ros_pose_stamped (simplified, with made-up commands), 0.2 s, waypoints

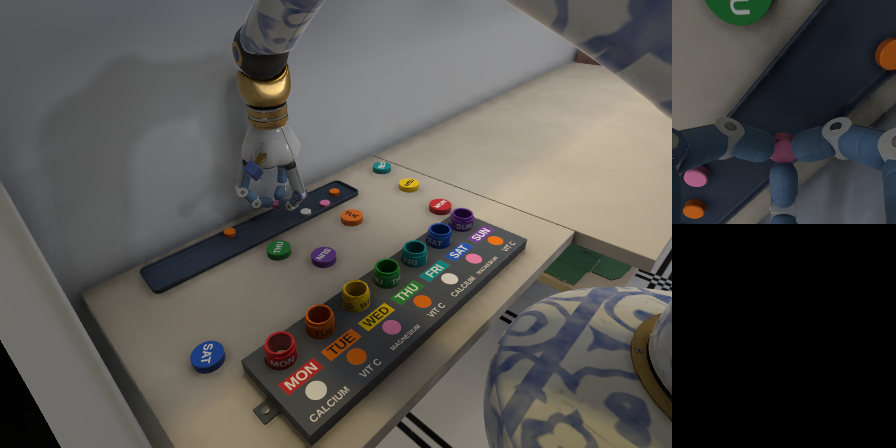R 653 16 35, 7 0 -100, 99 14 7, 14, tips 0 -15 132, 13 7 132, -13 7 132. Base. Camera 132 347 395, 62 -55 -56, -69 -72 -5
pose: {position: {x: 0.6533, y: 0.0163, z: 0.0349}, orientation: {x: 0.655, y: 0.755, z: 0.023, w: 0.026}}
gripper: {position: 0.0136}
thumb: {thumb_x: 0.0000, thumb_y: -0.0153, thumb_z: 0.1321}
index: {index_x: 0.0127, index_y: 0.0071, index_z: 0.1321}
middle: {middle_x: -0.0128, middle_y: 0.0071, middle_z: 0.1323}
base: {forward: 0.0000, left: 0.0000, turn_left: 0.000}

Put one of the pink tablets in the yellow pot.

pose: {position: {x: 0.6120, y: 0.0271, z: 0.0566}, orientation: {x: 0.593, y: 0.804, z: 0.015, w: 0.023}}
gripper: {position: 0.0000}
thumb: {thumb_x: 0.0000, thumb_y: -0.0123, thumb_z: 0.1302}
index: {index_x: 0.0083, index_y: 0.0057, index_z: 0.1292}
middle: {middle_x: -0.0085, middle_y: 0.0048, middle_z: 0.1292}
base: {forward: -0.0001, left: -0.0002, turn_left: 0.000}
